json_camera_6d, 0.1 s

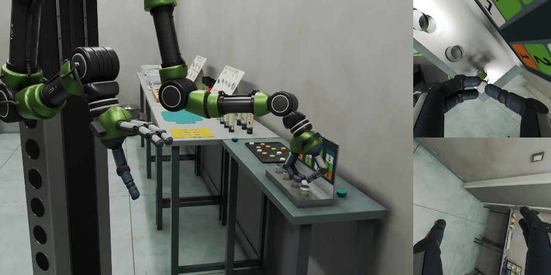R -113 56 771, 64 67 -38, 44 -72 -54, 126, tips 0 -75 146, 12 74 147, -12 74 147. L 285 129 1177, 3 98 21, 80 10 -59, 7, tips 0 13 129, 12 -10 131, -12 -12 130. Base. Camera 484, 3 -97 -26
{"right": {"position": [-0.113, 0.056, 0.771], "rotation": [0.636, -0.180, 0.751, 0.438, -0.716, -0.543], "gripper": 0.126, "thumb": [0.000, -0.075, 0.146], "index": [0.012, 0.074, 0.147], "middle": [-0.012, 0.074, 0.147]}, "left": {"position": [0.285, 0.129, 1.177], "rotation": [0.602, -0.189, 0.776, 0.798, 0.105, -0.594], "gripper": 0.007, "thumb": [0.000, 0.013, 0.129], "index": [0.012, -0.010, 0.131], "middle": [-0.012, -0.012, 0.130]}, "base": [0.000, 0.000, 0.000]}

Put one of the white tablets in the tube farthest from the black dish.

{"right": {"position": [-0.113, 0.056, 0.771], "rotation": [0.636, -0.180, 0.751, 0.438, -0.717, -0.543], "gripper": 0.126, "thumb": [0.000, -0.075, 0.146], "index": [0.012, 0.074, 0.147], "middle": [-0.012, 0.074, 0.147]}, "left": {"position": [0.287, 0.139, 1.183], "rotation": [0.596, -0.192, 0.780, 0.803, 0.103, -0.588], "gripper": 0.000, "thumb": [0.000, 0.010, 0.127], "index": [0.012, -0.009, 0.130], "middle": [-0.012, -0.010, 0.129]}, "base": [0.000, 0.000, 0.000]}
